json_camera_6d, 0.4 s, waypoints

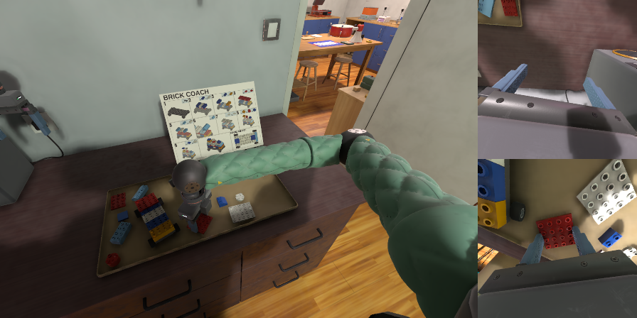R -128 200 654, -1 75 66, 37 -62 70, 56. L -654 -79 605, 0 75 66, -98 14 -16, 110. Camera 607, 0 -75 -66
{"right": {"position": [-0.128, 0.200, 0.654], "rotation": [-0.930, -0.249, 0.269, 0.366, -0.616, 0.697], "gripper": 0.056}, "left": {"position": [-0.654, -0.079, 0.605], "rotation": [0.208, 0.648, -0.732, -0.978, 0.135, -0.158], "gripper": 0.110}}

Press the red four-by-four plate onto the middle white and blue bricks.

{"right": {"position": [-0.137, 0.163, 0.620], "rotation": [-0.919, -0.266, 0.291, 0.394, -0.608, 0.689], "gripper": 0.047}, "left": {"position": [-0.654, -0.080, 0.605], "rotation": [0.208, 0.648, -0.733, -0.978, 0.136, -0.158], "gripper": 0.110}}
